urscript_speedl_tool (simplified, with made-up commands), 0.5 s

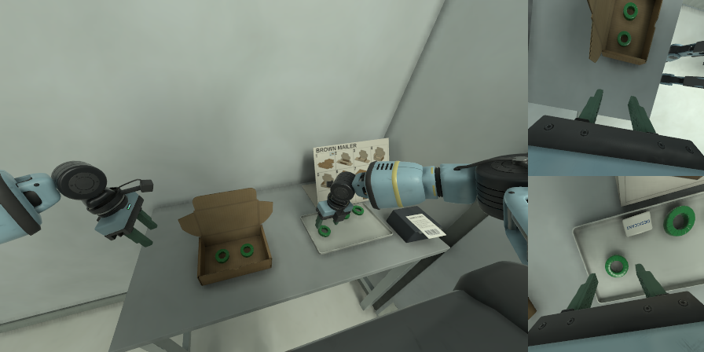R 246 564 433, -2 100 9, 97 0 24, 67. L -318 422 290, 25 97 6, 25 0 -97, 46. Base. Head -15 37. Camera 627, 0 61 79, 100 0 0

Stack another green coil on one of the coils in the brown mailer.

right: speedl(in_tool([-0.002, 0.000, 0.075, 0.00, 0.00, 0.00]), a=5)
right: rq_move(99)
left: speedl(in_tool([0.000, 0.000, 0.000, 0.00, 0.00, 0.00]), a=5)
left: rq_move(149)
set_base([0.000, 0.000, 0.000])
set_head([0.00, 0.00])
